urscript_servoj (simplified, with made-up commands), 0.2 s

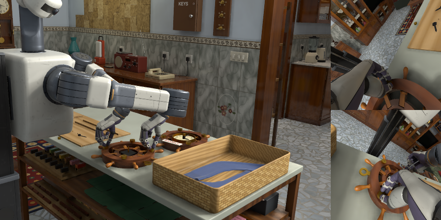R joints 78 20 -93 67 117 -93 -111, 510 -79 63, 0 -1 -100, -92 40 0, 6, tips 15 35 124, 23 55 124, 6 59 125, -10 41 66, -21 39 59. L joints 89 15 -112 97 113 -94 -135, 383 71 61, 1 0 -100, 83 -55 1, 3, tips 20 -38 124, 24 -59 126, 6 -53 123, -10 -40 66, -22 -39 60. Torso joints 706. Base. Camera -483 -1149 599, 69 68 -25, 71 -70 3
right: servoj([1.3614, 0.3528, -1.6158, 1.1667, 2.0377, -1.6250, -1.9403])
right: rq_move(239)
right: set_thumb([0.015, 0.035, 0.124])
right: set_index([0.023, 0.055, 0.124])
right: set_middle([0.006, 0.059, 0.125])
right: set_ring([-0.010, 0.041, 0.066])
right: set_little([-0.021, 0.039, 0.059])
left: servoj([1.5582, 0.2602, -1.9469, 1.6865, 1.9759, -1.6378, -2.3591])
left: rq_move(247)
left: set_thumb([0.020, -0.038, 0.124])
left: set_index([0.024, -0.059, 0.126])
left: set_middle([0.006, -0.053, 0.123])
left: set_ring([-0.010, -0.040, 0.066])
left: set_little([-0.022, -0.039, 0.060])
set_torso([0.706])
set_base([0.000, 0.000, 0.0000])

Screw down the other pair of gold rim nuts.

right: servoj([1.3257, 0.5088, -1.5873, 1.3344, 2.0494, -1.3181, -1.5182])
right: rq_move(232)
right: set_thumb([0.015, 0.036, 0.124])
right: set_index([0.024, 0.063, 0.126])
right: set_little([-0.021, 0.039, 0.060])
left: servoj([1.5846, 0.1650, -2.0058, 1.7552, 1.8049, -1.7228, -2.6832])
left: rq_move(226)
left: set_thumb([0.011, -0.035, 0.125])
left: set_index([0.023, -0.057, 0.125])
left: set_middle([0.007, -0.066, 0.129])
left: set_little([-0.021, -0.039, 0.060])
set_torso([0.704])
set_base([0.000, 0.000, -0.0002])
